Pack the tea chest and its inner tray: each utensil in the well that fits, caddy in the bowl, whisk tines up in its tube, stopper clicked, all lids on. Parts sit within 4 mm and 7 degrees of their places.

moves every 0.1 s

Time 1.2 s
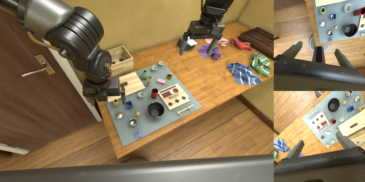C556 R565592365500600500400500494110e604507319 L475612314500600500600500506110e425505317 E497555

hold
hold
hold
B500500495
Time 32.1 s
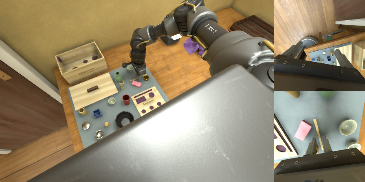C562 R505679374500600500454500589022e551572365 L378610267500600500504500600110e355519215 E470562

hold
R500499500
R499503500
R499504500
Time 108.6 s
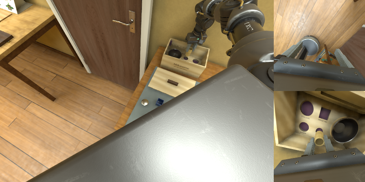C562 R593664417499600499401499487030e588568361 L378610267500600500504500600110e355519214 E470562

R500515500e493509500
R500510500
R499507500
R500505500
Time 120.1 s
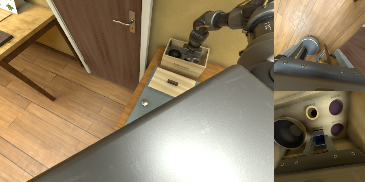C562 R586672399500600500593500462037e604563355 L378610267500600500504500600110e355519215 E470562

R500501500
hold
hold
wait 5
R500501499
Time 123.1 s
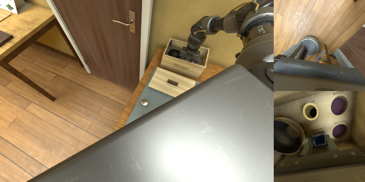C562 R586678399500600500593500462044e601566355 L378610267500600500504500600110e355519215 E470562

R500499500
R500490500
R500479499
R501465496
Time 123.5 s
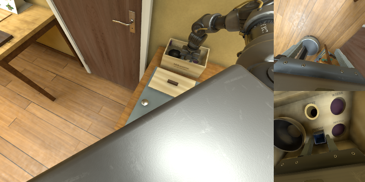C562 R586675399500600500593500462044e603564355 L378610267500600500504500600110e355519215 E470562

R502454491
R505452483
R508458473
R511470461
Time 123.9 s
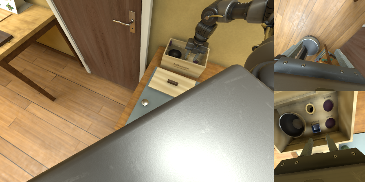C562 R588655392500600501593500462044e616554348 L378610267500600500504500600110e355519215 E470562

R513482453
R516494446
R517501443
R516506444
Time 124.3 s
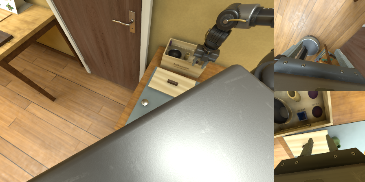C562 R594651371500600501593500462044e631553333 L378610267500600500504500600110e355519215 E470562

R515508446
R513509451
R511509457e516501470
R509510467e512503477
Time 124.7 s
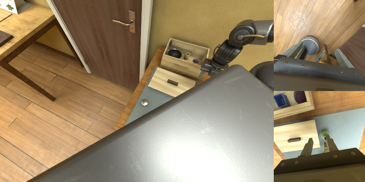C562 R599654353500600501593500462044e640553319 L378610267500600500504500600110e355519215 E470562

R506511477
R504513487
R502513495
R500510500
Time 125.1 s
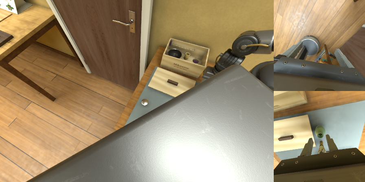C562 R601659345500600500593500462044e642554316 L378610267500600500504500600110e355519215 E470562

R500507500
R500505500
R500503500
hold
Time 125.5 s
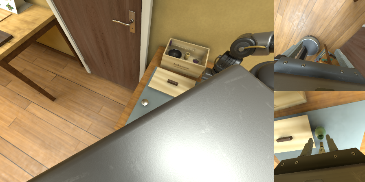C562 R601662345500600500593500462044e641554317 L378610267500600500504500600110e355519215 E470562

hold
R500500500
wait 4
R501505499500500500495
R502511498
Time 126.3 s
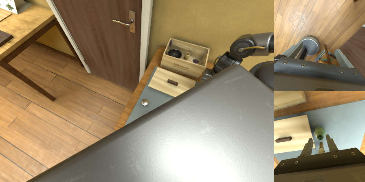C562 R602663344500600500593500462040e641554318 L378610267500600500504500600110e355519215 E470562

R502515498
R501515499
R500511500
R500507499
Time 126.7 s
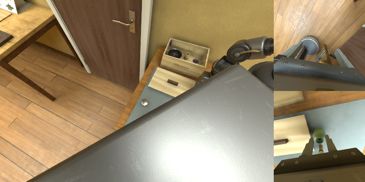C562 R602668344500600500593500462039e639555321 L378610267500600500504500600110e355519215 E470562

hold
hold
hold
R500500501500500500479
hold
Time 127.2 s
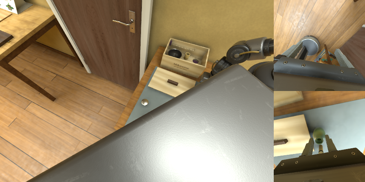C562 R602669344500600500593500462039e639555321 L378610267500600500504500600110e355519215 E470562

hold
hold
hold
hold
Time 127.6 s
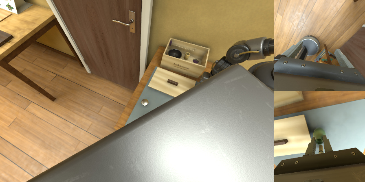C562 R602669344500600500593500462024e639555321 L378610267500600500504500600110e355519215 E470562

R500494499
R500484500500500500490e506495492
R496473505e505494491
R491464512e503495495
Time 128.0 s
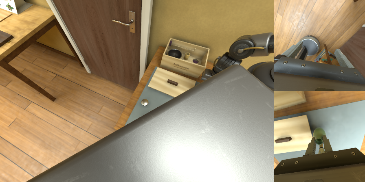C562 R602664344500600500593500462024e640553318 L378610267500600500504500600110e355519215 E470562

R488458524
R490457533
R493459541
R498462544
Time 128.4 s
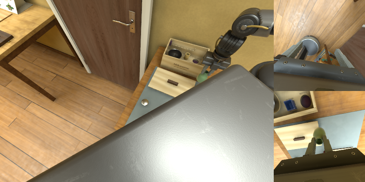C562 R598644359500600500593500462024e639552320 L378610267500600500504500600110e355520215 E470562

R503468548
R506475552
R508486552
R509496549
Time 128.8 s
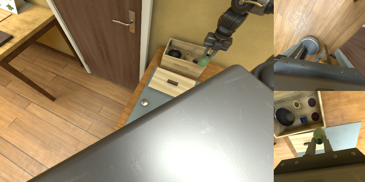C562 R600635380500600500593500462024e633551330 L378610267500600500504500600110e355519215 E470562

R509508542
R507520532
R505532521
R503541511
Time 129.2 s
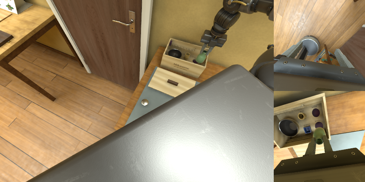C562 R602645392500600499593500462024e625553340 L378610267500600500504500600110e355519215 E470562

R501543505
R501538501
R501530500e493508505
R500523499e494506505
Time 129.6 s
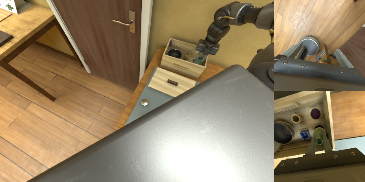C562 R603660393500600500593500462024e620558343 L378610267500600500504500600110e355520214 E470562

R500515499e496504503
R500511499
R500507500
R500505500
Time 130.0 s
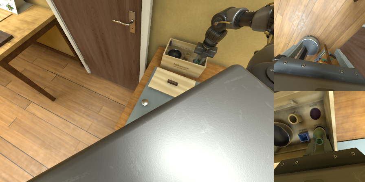C562 R603664393500600500593500462024e619560344 L378610267500600500504500600110e355520215 E470562

hold
R500501500
hold
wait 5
R500501499
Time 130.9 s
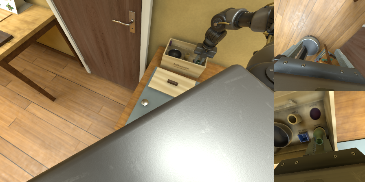C562 R603665393500600500593500462024e618560345 L378610267500600500504500600110e355520215 E470562

R500503499
R500504499
R500505500
R500505500
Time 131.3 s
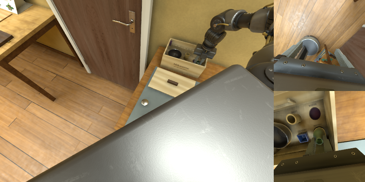C562 R603666393500600500593500462024e618561345 L378610267500600500504500600110e355520215 E470562

R500506500
R500506500
R500506500
R500505500
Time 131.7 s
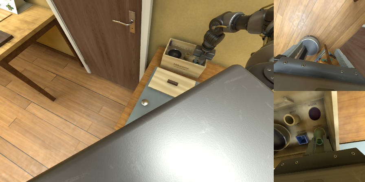C562 R603669393500600500593500462024e617562346 L378610267500600500504500600110e355520215 E470562

R500504499
hold
R500499500
hold
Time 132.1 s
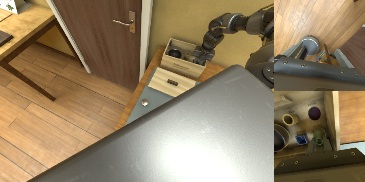C562 R603670393500600500593500462024e617563346 L378610267500600500504500600110e355520215 E470562

R500500500
hold
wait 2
R500500500500500500513
hold
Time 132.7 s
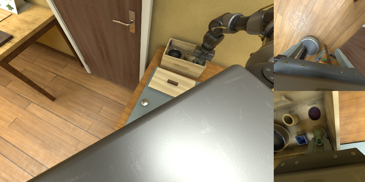C562 R603670393500600500593500462024e617563346 L378610267500600500504500600110e355520215 E470562

hold
hold
hold
R500494500
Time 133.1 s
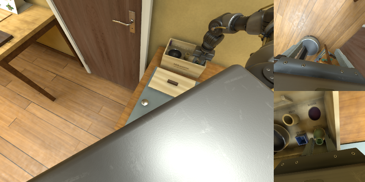C562 R603670393500600500593500462037e617563346 L378610267500600500504500600110e355520215 E470562

R500486500
R500476499
R498467498
R492466492500501500500
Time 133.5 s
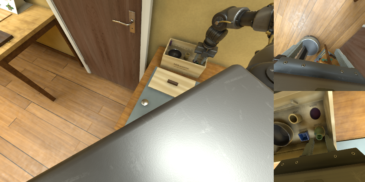C562 R603661392500600501593500462037e620559343 L378610267500600500504500600110e355520215 E470562

R484473485500502500500
R476482478499504500500
R469491471499507500500
R464500467500509500500
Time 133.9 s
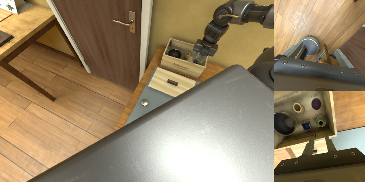C562 R593653384500600500590500457037e624556340 L378610267500600500504500600110e355520215 E470562

R463507464500509500500
R466510468499506500500
R472512474
R481512483
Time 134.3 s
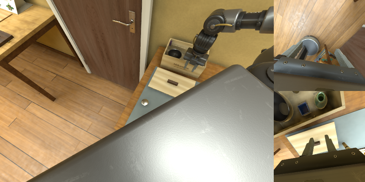C562 R580656371501600500586499449037e623558341 L378610267500600500504500600110e355520215 E470562

R490512491
R496508496
hold
hold
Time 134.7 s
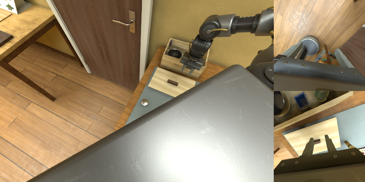C562 R577660368501600500586499449037e622559342 L378610267500600500504500600110e355520215 E470562

hold
B500500499
B500500491
B500500477
R502500500 L501499501 B500500461
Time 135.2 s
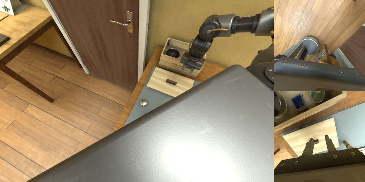C562 R577659368501600500586499449037e622559342 L378610267500600500504500600110e356520215 E470562

R503501500 L502499502 B500500449
R503501500500501501500 B500500439
B500500433
B500500430
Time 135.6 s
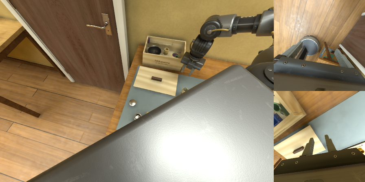C562 R577660368500600500586500448037e622559341 L378610267500600500504500600110e355519215 E470562

B500500430
L500500500 B500500433
B500500441
L500500500 B500500451
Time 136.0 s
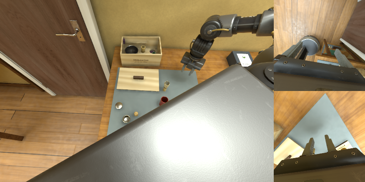C562 R577660368500600500586500448037e622559341 L378610268500600500504500600110e355519215 E470562

B500500463
L499500498 B500500479
R498499500 B500500492
R497499500 L498501497
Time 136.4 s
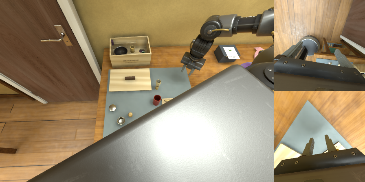C562 R577660368500600500586500448037e622559341 L378610267500600500504500600110e355519215 E470562

hold
L500500500
hold
hold
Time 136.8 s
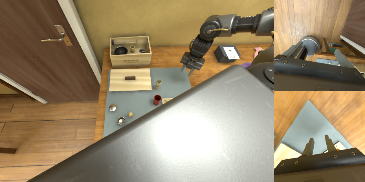C562 R577660368500600500586500448037e622559342 L378610267500600500504500600110e355520215 E470562

hold
hold
R492500493500502500518
R483500485500504500500
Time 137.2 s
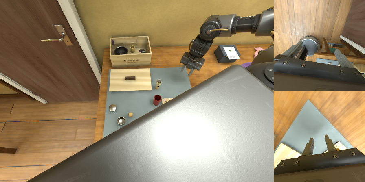C562 R577660368500600500585500448037e622559342 L378610267500600500504500600110e355520215 E470562

R473500477500509500500
R465500470500515500500
R461500466500519500500
R460500464500520500500
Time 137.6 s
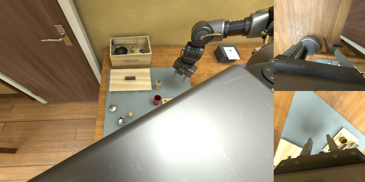C562 R563660356500600500574500432054e616563346 L378610267500600500504500600110e355520215 E470562

R459501464500520500500e467512522
R459501465499519500500e460513524
R461501466499518500500e456512524
R462500467500517500500e449508525
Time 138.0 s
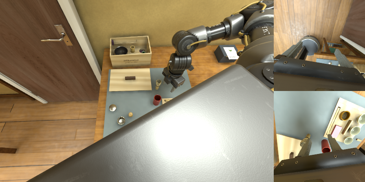C562 R546660341500600500553500415055e600568356 L378610267500600500504500600110e355520215 E470562

R467500471500511500500e447500523
R472500476e451499518
R480502483e464502511
R487505488499501500500
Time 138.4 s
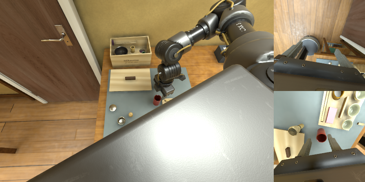C562 R535660331500600500544500410055e580569363 L378610267500600500504500600110e355520215 E470562

R494507494
R498508497
hold
hold
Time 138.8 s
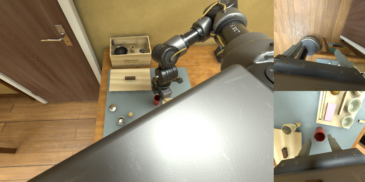C562 R533663329500600500543500410055e577571363 L378610267500600500504500600110e355520215 E470562

hold
R500506499
R500512499
R500516499
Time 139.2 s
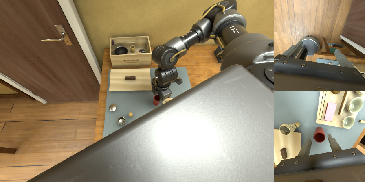C562 R533665329500600500543500410055e578573363 L378610267500600500504500600110e355520215 E470562

R500516499
R500513499
R500508500
hold
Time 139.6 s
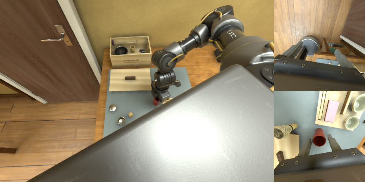C562 R532671328500600500543500410055e578577362 L378610267500600500504500600110e355520215 E470562

R500501500
hold
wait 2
R500499500500500500460
R500499500500500500460
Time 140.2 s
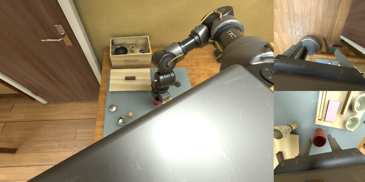C562 R532671328500600500543500410050e578577362 L378610267500600500504500600110e355520215 E470562

R500500500500500500460
R501500500500500500490
R501496500500500500490
R501489501500500500490
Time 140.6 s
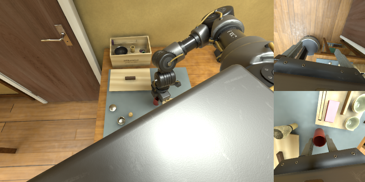C562 R533671328500600500543500410041e578577362 L378610267500600500504500600110e355520215 E470562

R501481505500503500500
R502477510500509500500
R503475514500514500500
R504476514500517500500
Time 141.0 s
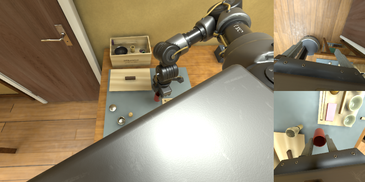C562 R533662332499600500533500406041e581570363 L378610267500600500504500600110e355520215 E470562

R504476515500518500500e508474502
R504477516500517500500e507470502
R504477517500516500500e508469501
R505477518500515499500e511476499
